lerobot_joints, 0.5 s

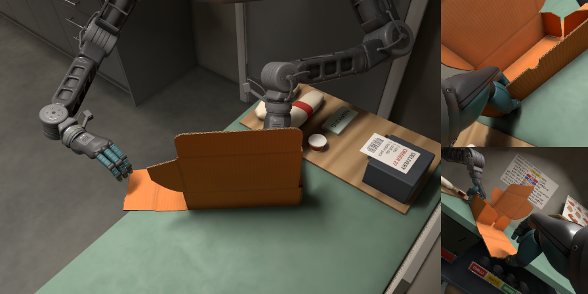R joints -8 40 11 89 115 -61 -84, 495 -368 863, 39 48 -78, 48 62 62, 40, tips 15 19 124, 21 74 125, 4 74 125, -13 75 122. L joints 38 26 -66 109 18 -81 58, 480 16 837, -5 0 -100, -98 18 5, 0, tips 16 -37 124, 21 -49 125, 5 -48 123, -13 -47 122. Torso joints 355. Base. Camera 1120 -81 1608, -67 -3 -74, 5 100 -8
{"right_j1.pos": -7.9, "right_j2.pos": 40.4, "right_j3.pos": 10.9, "right_j4.pos": 89.3, "right_j5.pos": 115.0, "right_j6.pos": -61.2, "right_j7.pos": -83.9, "right_grip.pos": 41, "right_thumb_x.pos": 14.5, "right_thumb_y.pos": 19.3, "right_thumb_z.pos": 124.3, "right_index_x.pos": 21.1, "right_index_y.pos": 74.1, "right_index_z.pos": 125.3, "right_middle_x.pos": 3.8, "right_middle_y.pos": 73.9, "right_middle_z.pos": 125.4, "right_ring_x.pos": -12.8, "right_ring_y.pos": 74.8, "right_ring_z.pos": 121.7, "left_j1.pos": 38.4, "left_j2.pos": 26.3, "left_j3.pos": -65.6, "left_j4.pos": 108.6, "left_j5.pos": 17.5, "left_j6.pos": -80.5, "left_j7.pos": 57.8, "left_grip.pos": 0, "left_thumb_x.pos": 15.7, "left_thumb_y.pos": -36.6, "left_thumb_z.pos": 124.3, "left_index_x.pos": 21.1, "left_index_y.pos": -48.8, "left_index_z.pos": 125.1, "left_middle_x.pos": 5.1, "left_middle_y.pos": -47.8, "left_middle_z.pos": 122.8, "left_ring_x.pos": -12.5, "left_ring_y.pos": -47.1, "left_ring_z.pos": 121.9, "t1.pos": 354.7, "forward.pos": 0.0, "left.pos": 0.0, "turn_left.pos": 0.0}

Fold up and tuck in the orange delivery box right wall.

{"right_j1.pos": -7.8, "right_j2.pos": 38.8, "right_j3.pos": 10.2, "right_j4.pos": 87.2, "right_j5.pos": 114.6, "right_j6.pos": -61.6, "right_j7.pos": -86.6, "right_grip.pos": 41, "right_thumb_x.pos": 14.7, "right_thumb_y.pos": 19.1, "right_thumb_z.pos": 124.3, "right_index_x.pos": 21.4, "right_index_y.pos": 73.9, "right_index_z.pos": 125.9, "right_middle_x.pos": 3.8, "right_middle_y.pos": 74.5, "right_middle_z.pos": 125.5, "right_ring_x.pos": -12.8, "right_ring_y.pos": 74.6, "right_ring_z.pos": 121.7, "left_j1.pos": 38.0, "left_j2.pos": 26.2, "left_j3.pos": -66.2, "left_j4.pos": 107.9, "left_j5.pos": 17.3, "left_j6.pos": -80.2, "left_j7.pos": 57.8, "left_grip.pos": 0, "left_thumb_x.pos": 19.6, "left_thumb_y.pos": -72.2, "left_thumb_z.pos": 106.3, "left_index_x.pos": 18.5, "left_index_y.pos": -27.9, "left_index_z.pos": 114.3, "left_middle_x.pos": 4.3, "left_middle_y.pos": -43.5, "left_middle_z.pos": 120.0, "left_ring_x.pos": -12.5, "left_ring_y.pos": -47.4, "left_ring_z.pos": 121.1, "t1.pos": 354.1, "forward.pos": 0.0, "left.pos": 0.1, "turn_left.pos": 0.0}
